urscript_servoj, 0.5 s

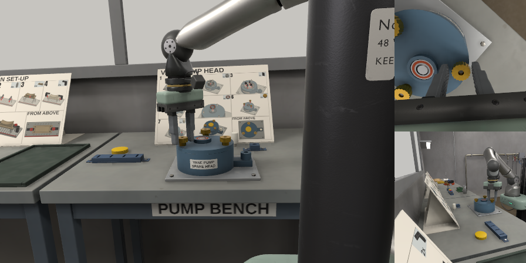R joints 5 44 64 96 -43 68 -151, 464 324 95, 0 0 -100, -66 75 0, 35. Torso joints 476. Camera -237 225 272, 97 9 -22, 8 -100 -4
servoj([0.0816, 0.7695, 1.1094, 1.6673, -0.7439, 1.1837, -2.6422])
rq_move(173)
set_torso([0.476])

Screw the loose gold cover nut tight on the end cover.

servoj([-0.0520, 0.6418, 0.8583, 1.6660, -0.5380, 1.0857, -1.6799])
rq_move(254)
